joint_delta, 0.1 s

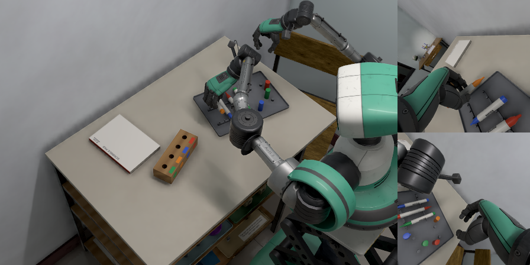R joints 63 43 -26 104 55 -93 18, 577 -231 209, 1 1 -100, 97 26 2, 27, tips 15 26 124, 24 68 126, 6 68 125, -10 40 66, -22 39 60. L joints 97 -7 -93 50 56 -110 115, 599 3 90, -4 8 -100, -43 -90 -6, 9, tips 16 -35 124, 21 -60 125, 4 -59 124, -12 -58 121, -28 -57 109. Torso joints 204. Base. Camera -145 918 1486, 39 -44 -80, -72 -69 3

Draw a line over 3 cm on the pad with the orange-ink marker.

R478477471497454530528501t500500500i500500499m500500500r500500500l500500499 L519547483531494499387491t500481493i499511496m500504498r501503500l500500500 B500500500
